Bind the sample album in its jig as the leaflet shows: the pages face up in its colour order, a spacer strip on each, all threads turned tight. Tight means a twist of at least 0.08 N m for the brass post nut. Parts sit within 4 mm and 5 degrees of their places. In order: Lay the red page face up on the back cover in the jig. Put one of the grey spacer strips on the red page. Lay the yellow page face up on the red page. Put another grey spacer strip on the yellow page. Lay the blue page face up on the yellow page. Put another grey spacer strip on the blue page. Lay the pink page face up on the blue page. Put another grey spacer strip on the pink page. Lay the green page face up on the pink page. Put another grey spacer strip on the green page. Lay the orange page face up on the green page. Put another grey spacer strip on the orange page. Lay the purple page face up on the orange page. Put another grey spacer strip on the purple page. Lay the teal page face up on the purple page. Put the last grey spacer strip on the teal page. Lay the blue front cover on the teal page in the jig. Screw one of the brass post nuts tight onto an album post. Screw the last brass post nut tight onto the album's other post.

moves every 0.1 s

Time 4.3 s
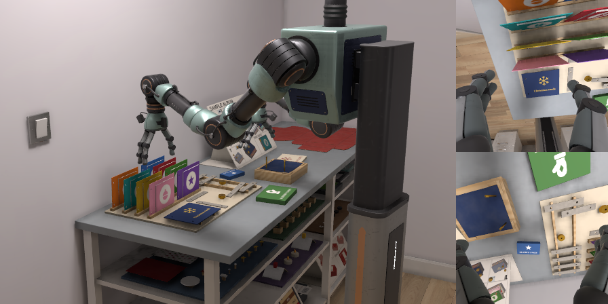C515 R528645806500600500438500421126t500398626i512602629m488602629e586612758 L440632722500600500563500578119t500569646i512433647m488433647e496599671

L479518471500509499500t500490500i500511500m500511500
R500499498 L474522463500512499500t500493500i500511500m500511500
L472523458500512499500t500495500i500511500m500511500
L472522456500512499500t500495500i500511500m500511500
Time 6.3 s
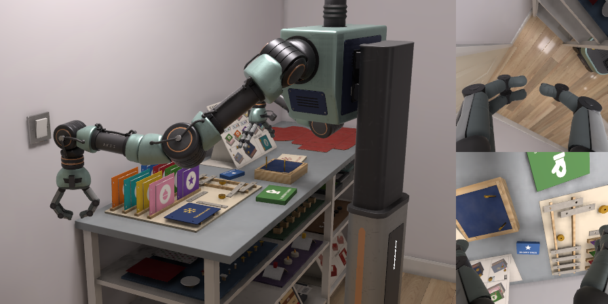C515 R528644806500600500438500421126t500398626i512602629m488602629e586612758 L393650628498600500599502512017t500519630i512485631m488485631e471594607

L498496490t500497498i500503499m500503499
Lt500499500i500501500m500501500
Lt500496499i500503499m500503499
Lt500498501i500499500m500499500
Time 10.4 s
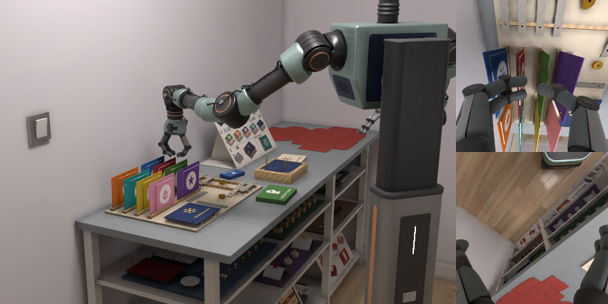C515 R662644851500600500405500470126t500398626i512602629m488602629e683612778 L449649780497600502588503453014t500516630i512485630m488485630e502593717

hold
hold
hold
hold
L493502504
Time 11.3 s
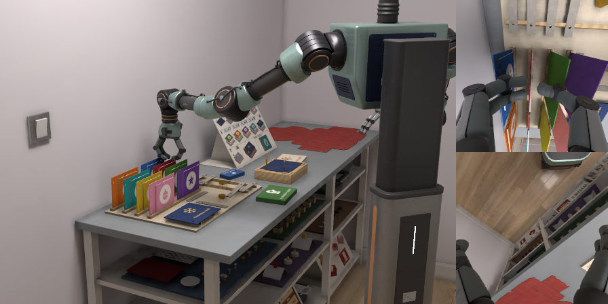C515 R662645851500600500405500470126t500398626i512602629m488602629e683612778 L444654783498600502588503453014t500516630i512485630m488485630e502589726

L499514500
L501508499
hold
L501499499
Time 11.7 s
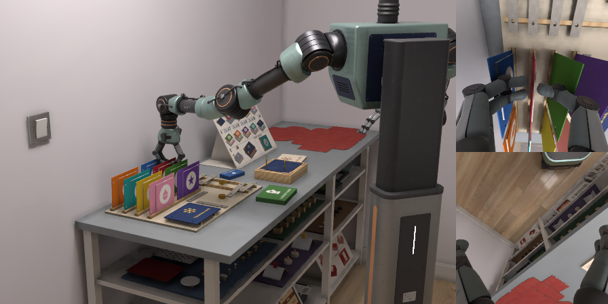C515 R662644851500600500405500470126t500398626i512602629m488602629e683612778 L443659783498600502588503453014t500516630i512485630m488485630e503589729

hold
Lt500496500i500504500m500504500
Lt500495500i500505500m500505500
Li500505500m500505500
Lt500496500i500505500m500505500
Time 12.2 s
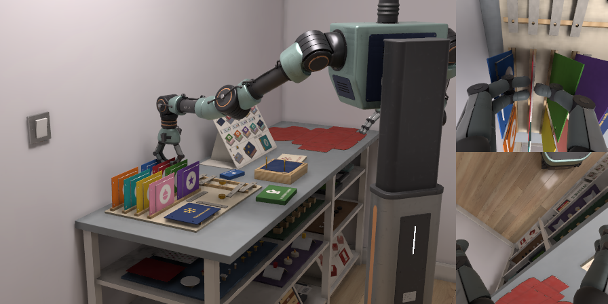C515 R662644851500600500405500470126t500398626i512602629m488602629e683612778 L443659783497600502588503453004t500511630i512490630m488490630e503589729

Lt500497500i500505500m500505500
Lt500499500i500505500m500505500
Lt500500499i500501499m500501499
Lt500497497i500502498m500502498
Lt500494495i500503497m500503497
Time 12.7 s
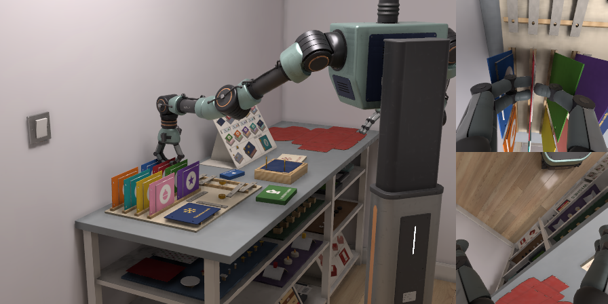C515 R662644851500600500405500470126t500398626i512602629m488602629e683612778 L443659783497600502588503453001t500511629i512492630m488492630e503589729

Lt500494496
Lt500494497i500504498m500504498
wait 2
Rt500508508i500490506m500490506 L502486499
Rt500512510i500487508m500487508 L502473499500500501500
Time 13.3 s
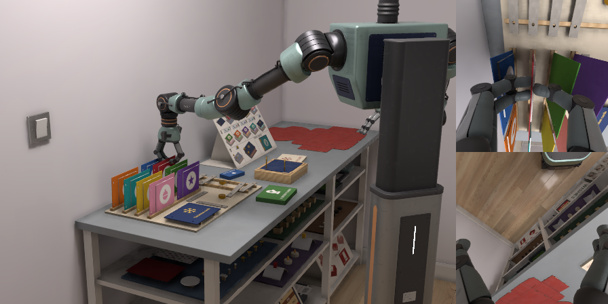C515 R662645851500600500405500470126t500402629i512597632m488597632e683612778 L443656783497600502588503453000t500510629i512493630m488493630e503589728

Rt500512510i500487508m500487508 L502459497501500503500
Rt500503502i500500499m500500499 L504451497502500504500
Rt500509506i500495503m500495503 L505444497503500505500
Rt500504503i500497503m500497503 L506444499503500505500
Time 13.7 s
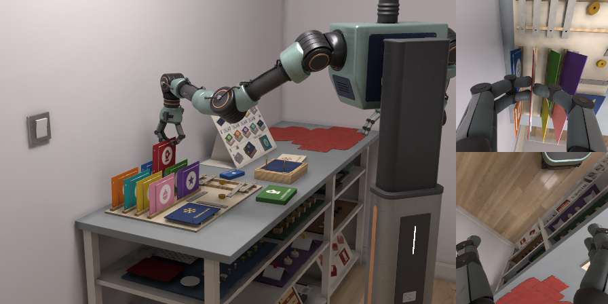C515 R662644851500600500405500470126t500412637i512589637m488589637e683612778 L444635783490599505587511453000t500510629i512493630m488493630e500589719

Rt500504503 L514450508504498501500
Rt500502501i500496503m500496503 L523460518505495497500
Rt500512506i500491504m500491504 L531467527506494494500
Rt500499500i500498501m500498501 L536472531506493492500
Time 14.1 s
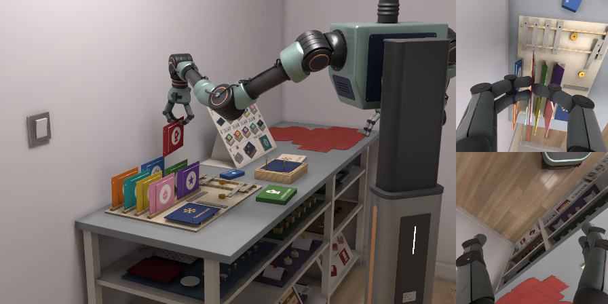C515 R662644851500600500405500470126t500417640i512584641m488584641e683612778 L452621790493599511590511458000t500510629i512493630m488493630e498587720

Rt500506503i500493503m500493503 L540477532506493491500
Rt500495497i500502499m500502499 L542483532506493490500
Rt500497498 L542492532506492490500
R499499499500500501500 L543499533506492490500
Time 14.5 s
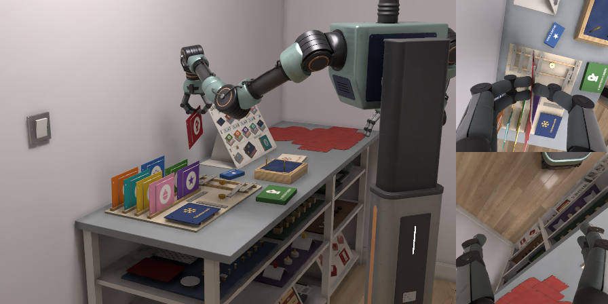C515 R662644851500600500405500470126t500416640i512583641m488583641e683612778 L471615805506598520596500471000t500510629i512493630m488493630e503589729

R491498498499499504500 L544505532505493490500
R480497497499498508500 L545508531504493490500
R467496496498497513500 L546509529504493489500
R458496495497497517500 L546508528504493489500
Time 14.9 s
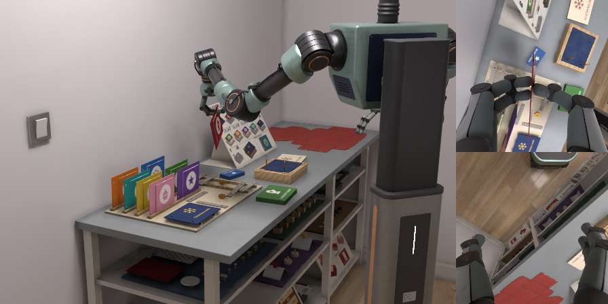C515 R652644850486599497406486467126t500415639i512583641m488583641e681612778 L490618819518595527597487480000t500510629i512493630m488493630e511593736

R453495494496496519500 L548506527504492489500
R453495495496496519500 L547504525503492489500
R451495495497496519500 L549502524502493488500
R452495494497496519500 L550501523502493488500
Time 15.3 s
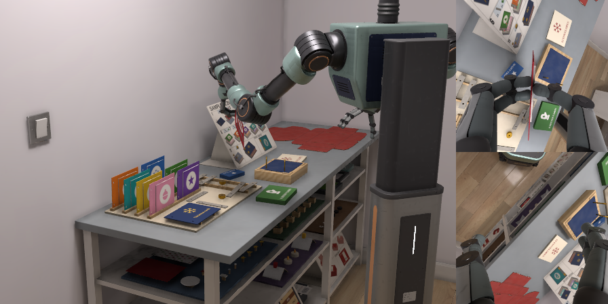C515 R631642848461592491416461464126t500415639i512583641m488583641e675611780 L511620830530590532595472490000t500510629i512493630m488493630e521598742

R452495494497496520500 L550499521502493487500
R452495494496496520500 L550498520501493487500
R452496494496496519500 L551498519500494487500
R451496494497496519500 L553500518500494486500t500495498m500505497
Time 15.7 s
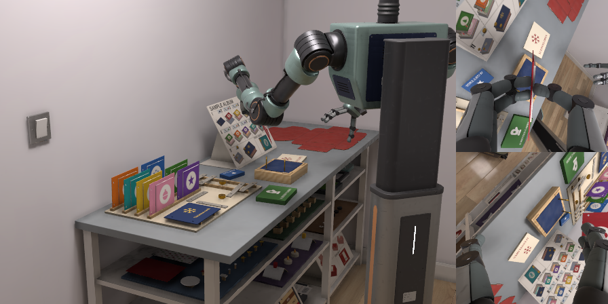C515 R612640846441579484430440462126t500415639i512583641m488583641e669610780 L529620838541584536590457498000t500510629i512493630m488493630e532601747

R455496495497497518500 L551504516499494486500
R457496495497497517500 L551508516499494486500
R467497496498498514500 L549514516499494487500
R477498497499499510500 L549520516499494487500
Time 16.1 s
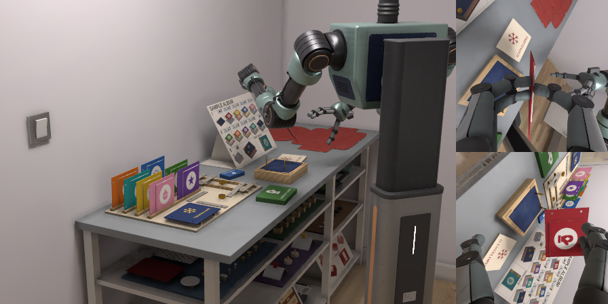C515 R593639844424561478449423462126t500415639i512583641m488583641e662608781 L553625846555574539578438507000t500510629i512493630m488493630e544604750

R489498498499499505500 L546522513499495488500
L544523511498496488500
L536520507498496491500
L527514504499497493500
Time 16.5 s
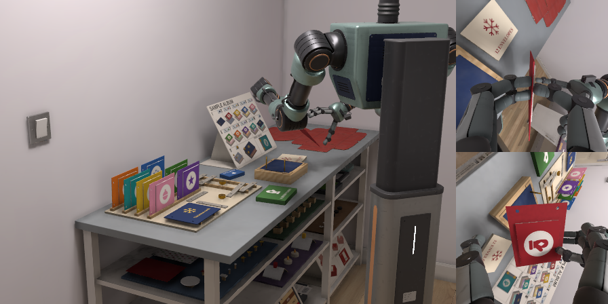C515 R591639844422558476452421463126t500415639i512583641m488583641e661608782 L569633850562567541568428513000t500510629i512493630m488493630e554606750

L514507501
L504502499500499499500
L500499499
hold
hold
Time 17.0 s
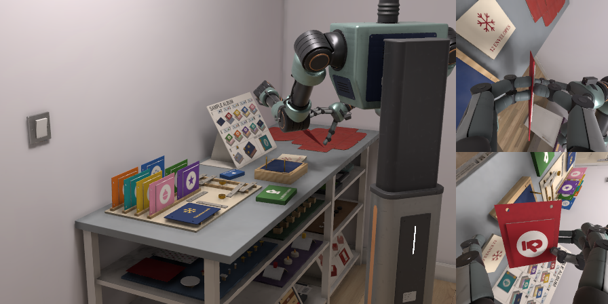C515 R591639844422559476452421463126t500415639i512583641m488583641e661608782 L572635851564565541566426515000t500510629i512493630m488493630e556606750

hold
hold
R501498498 L499498498
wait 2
L500499499
hold
